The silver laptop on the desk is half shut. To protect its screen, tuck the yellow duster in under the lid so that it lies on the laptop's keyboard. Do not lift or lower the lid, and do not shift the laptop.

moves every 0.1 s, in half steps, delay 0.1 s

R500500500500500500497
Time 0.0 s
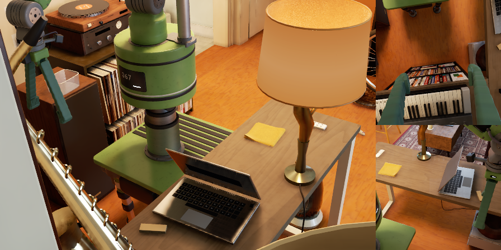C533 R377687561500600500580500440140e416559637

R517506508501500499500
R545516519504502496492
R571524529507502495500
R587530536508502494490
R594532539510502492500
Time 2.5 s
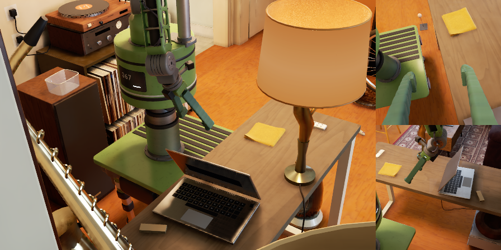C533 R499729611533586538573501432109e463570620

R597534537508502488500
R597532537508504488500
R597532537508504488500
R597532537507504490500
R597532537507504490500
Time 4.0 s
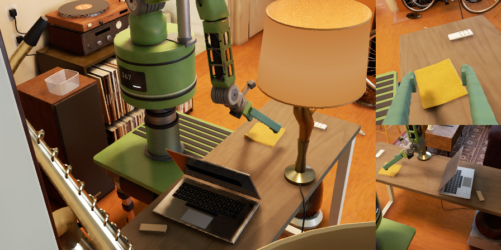C533 R561751636551570550570501428109e503601618

R506514508500502497460
R512530519499502499460
R512534522500504500460
R511528518
R505516510500502500460
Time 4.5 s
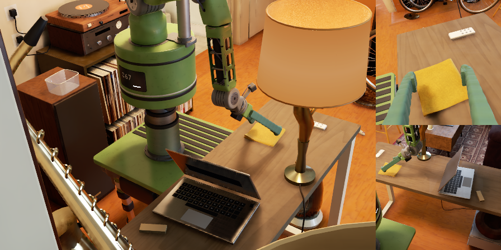C533 R563757640552569549568501427104e506605618

R500504503500500500460
R499500501500500500460
R500500500500500500460
R500500500500500500466
hold
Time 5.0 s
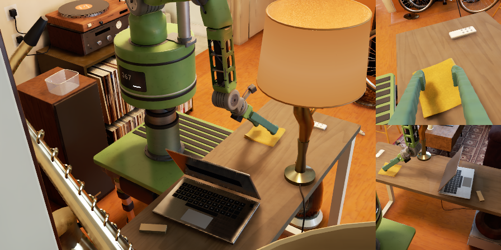C533 R564758641553569549568500427056e507606618

hold
hold
hold
hold
R501504499
R501510499
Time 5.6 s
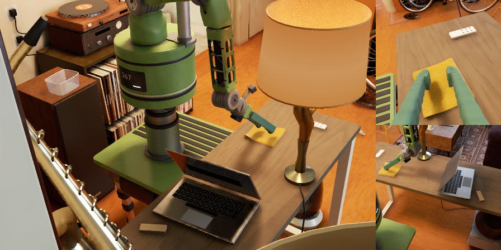C533 R564758641553569549568500427040e507607618

R500512500
R499510501
R500510500
R500512500
R500512500
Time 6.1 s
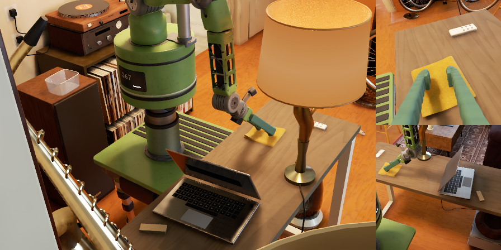C533 R564761641553569549568500427040e507610617

R500510500
R501510499
R500512500
R500500500
hold
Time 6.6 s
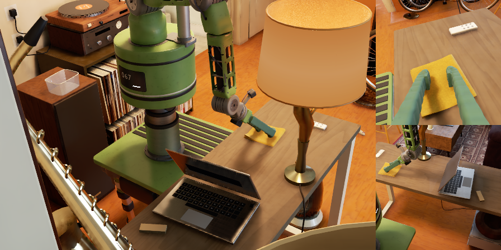C533 R564762641553569549568500427040e507611617

hold
hold
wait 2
R500502500500500500490
R500502500500500500490
R500502500500500500490
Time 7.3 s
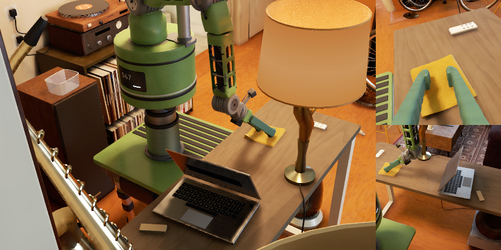C533 R564762641553569549568500427040e507611617

R501504501
R501504501500500500490
R500504500500500500490
R500504500500500500490
R500504500500500500490
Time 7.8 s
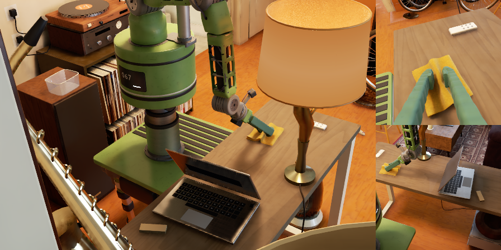C533 R564762641553569549568500427018e507611617

R500504500499500501491
R500506500499500501493
hold
R500504500
hold
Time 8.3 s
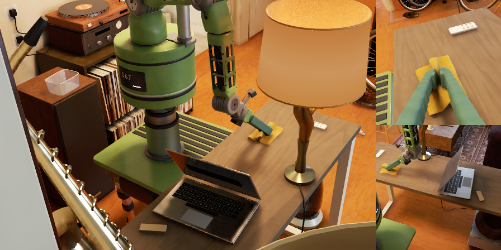C533 R564762641553570549568500427005e508611617

hold
hold
hold
hold
hold
R499502501
hold
R500504500
hold
hold
hold
hold
hold
hold
hold
hold
hold
hold
hold
hold
hold
R500502500
hold
hold
R500504500
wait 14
R497476497
R493446493
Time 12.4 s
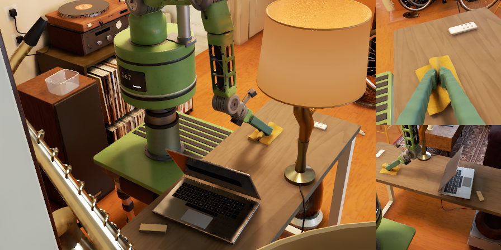C533 R564762641553570549568500427004e507609618

R484426488
R472426480
R450444466501502501500
R430466455501504501500
R417484449500504500500
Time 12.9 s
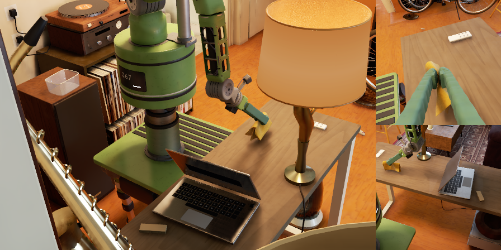C533 R555745634553570547566500425004e495593616

R411496446500506500500
R408498449501508501500
R407496451500510503500
R407494453499512504500
R406492455499514504500
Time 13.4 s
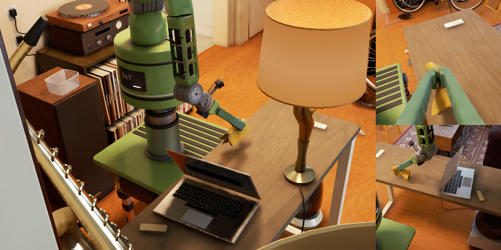C533 R529743620557570542559499420004e472591608

R407492453500514503500
R407494453500512503500
R408496449499510504500
R410498448499510504500
R411500443500508503500
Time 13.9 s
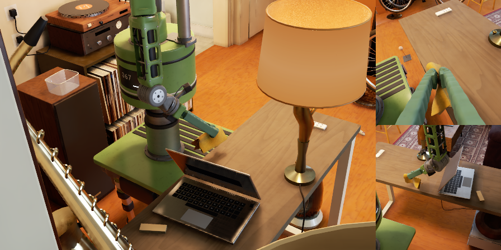C533 R503741607561572534549500413004e449589606

R414502440501506501500
R415506439499504501500
R416506437499502501500
R418508436
R420510433500502500500
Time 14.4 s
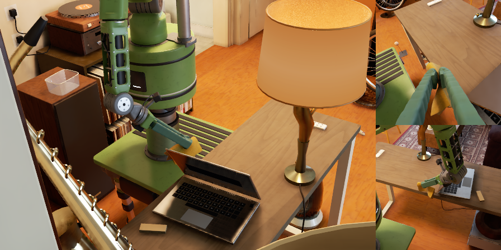C533 R479742590563572531544500410004e431596604

R424510429500504500500
R428508424
R440508418499504501500
R452506410500508500500
R473502402500510500500
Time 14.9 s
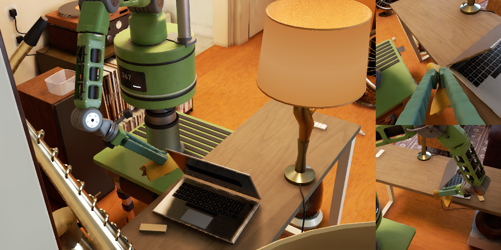C533 R459744568564571529541500409004e421611601

R497500397499512499500
R519498399499514499500
R532496405500514497500
R530496425498512496500
R523498448497510497500
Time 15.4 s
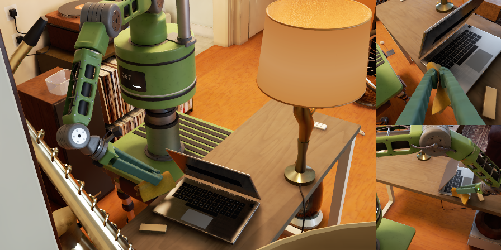C533 R460743542567570524532502405004e423629597

R514496472
hold
hold
hold
R501500499
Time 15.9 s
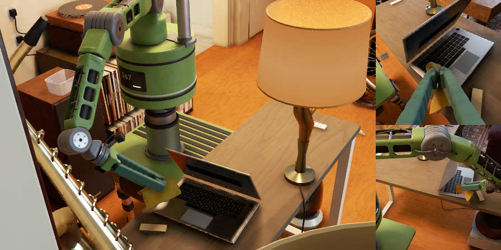C533 R463743537569570521529500404004e424630597

hold
hold
hold
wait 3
R525504499
R554508500
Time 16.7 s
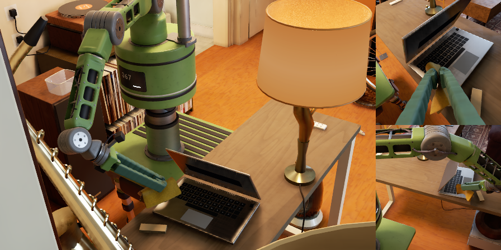C533 R465743537569569521529500404004e425630596

R571512502
R575512501
R578512501
R579512499
R575518501
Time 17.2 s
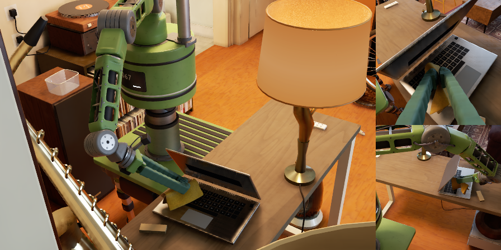C533 R486746537569570521529500404004e437629595

R565522503
R550528505
R537532504
R524534503
R519532503
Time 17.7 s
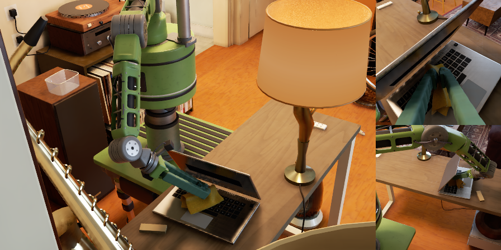C533 R499755538569570521529501404004e444635594

R517528502
R516526504
R509516502
hold
hold
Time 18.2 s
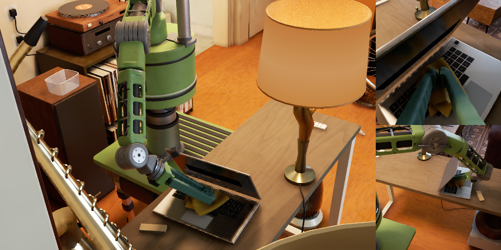C533 R502759538569569521529500404004e446638594

hold
R500502500500500500537
hold
hold
hold
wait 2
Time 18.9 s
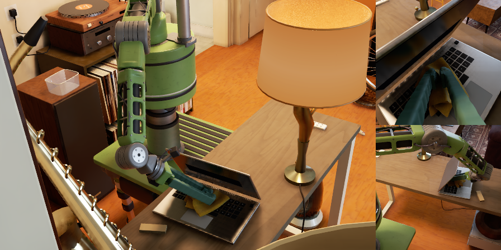C533 R502759538569569521529500404015e446638594

hold
hold
hold
hold
R491494498
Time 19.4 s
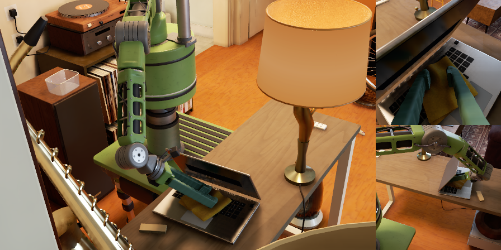C533 R502759538569569521529500404041e446638594

R477480493
R460466491500500500505
R447460490
R432460489500500503517
R417462490499500504500
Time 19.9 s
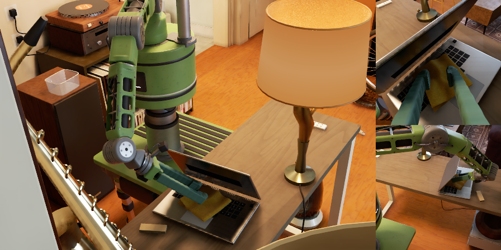C533 R490751536568570520528500404041e439632594

R408462492499500504531
R403462493500498506500
R405464495500498506534
R408464494499500504500
R420468495499500504522
